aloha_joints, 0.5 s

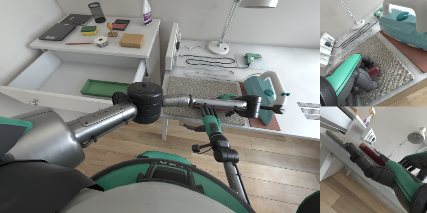R joints -33 7 -5 122 13 -16 -12, 377 -158 -21, 48 9 -87, 86 18 49, 96, tips 118 39 41, 27 146 94, 4 154 102, -18 146 97, -40 124 84. L joints 67 -22 -92 59 25 -74 90, 433 -273 36, -3 -11 -99, -100 4 3, 44, tips 15 -17 124, 21 -76 125, 4 -76 125, -12 -76 122, -28 -79 109. Torso joints 240. Base. Camera 125 13 534, 48 10 -87, 17 -99 -2
[1.163, -0.379, -1.612, 1.027, 0.442, -1.295, 1.567, 0.46, 0.015, -0.017, 0.124, 0.021, -0.076, 0.125, 0.004, -0.076, 0.125, -0.012, -0.076, 0.122, -0.028, -0.079, 0.109, -0.575, 0.126, -0.091, 2.133, 0.223, -0.272, -0.208, 1.00, 0.118, 0.039, 0.041, 0.027, 0.146, 0.094, 0.004, 0.154, 0.102, -0.018, 0.146, 0.097, -0.040, 0.124, 0.084, 0.240, 0.000, 0.000, 0.000]

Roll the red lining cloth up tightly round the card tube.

[1.169, -0.389, -1.600, 0.982, 0.449, -1.268, 1.541, 0.45, 0.015, -0.017, 0.124, 0.021, -0.076, 0.125, 0.004, -0.077, 0.125, -0.012, -0.077, 0.122, -0.028, -0.078, 0.109, -0.499, 0.116, -0.092, 2.094, 0.222, -0.323, -0.202, 0.98, 0.118, 0.039, 0.041, 0.027, 0.143, 0.097, 0.004, 0.153, 0.102, -0.018, 0.145, 0.097, -0.040, 0.123, 0.085, 0.240, 0.000, 0.000, 0.000]
